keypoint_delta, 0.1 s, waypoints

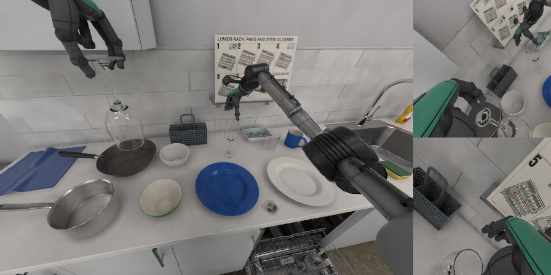R 123 277 611, -1 100 0, -30 0 95, 96, tips 15 -10 124, 22 103 125, 4 103 125, -13 104 122, -28 102 104. L -204 39 304, 1 100 7, -21 7 -97, 49, tips 16 -15 124, 24 -84 125, 6 -75 124, -10 -43 56, -22 -42 51. Base. Head -8 33. Camera 1440, 0 57 82, 100 0 0

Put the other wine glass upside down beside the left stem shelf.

R500500499499500505502500496t500501501i500500500m500500500r500500500l500500500 L500500499504498515499500487t501483498i499513500m500505499r501501501l501501501 B500500500 E501500
